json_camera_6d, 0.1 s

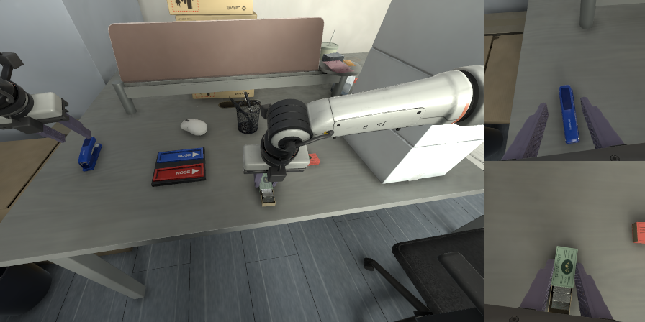R 64 56 527, -3 43 90, 100 -4 5, 35. L -482 -74 549, -14 24 96, 96 -20 19, 56. Base. Head -3 46. Camera 435, 0 -70 -72
{"right": {"position": [0.064, 0.056, 0.527], "rotation": [-0.053, -0.901, 0.430, 0.998, -0.037, 0.045], "gripper": 0.035}, "left": {"position": [-0.482, -0.074, 0.549], "rotation": [-0.241, -0.948, 0.207, 0.960, -0.202, 0.192], "gripper": 0.056}, "base": [0.000, 0.000, 0.000], "head": [-0.050, 0.798]}

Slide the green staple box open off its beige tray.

{"right": {"position": [0.065, 0.058, 0.529], "rotation": [-0.053, -0.902, 0.429, 0.998, -0.041, 0.038], "gripper": 0.033}, "left": {"position": [-0.482, -0.073, 0.549], "rotation": [-0.241, -0.948, 0.207, 0.960, -0.202, 0.192], "gripper": 0.056}, "base": [0.000, 0.000, 0.000], "head": [-0.051, 0.798]}
